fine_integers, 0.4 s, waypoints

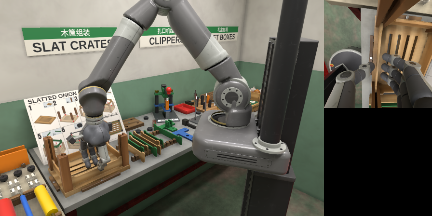R 514 175 79, 6 -4 -100, 87 -49 7, 17, tips 0 -21 176, 30 20 178, 0 19 178, -30 19 178. Base. Camera 54 801 570, 29 -89 -34, -95 -31 0
51405,17454,7871,26537,15514,498,1705,0,-2101,17600,3034,1980,17811,0,1934,17804,-3034,1917,17825,0,0,0

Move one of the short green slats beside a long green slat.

53353,10714,14974,23261,19241,1348,496,0,-1098,17234,3034,1456,17624,0,1401,17644,-3034,1326,17654,-2,0,3
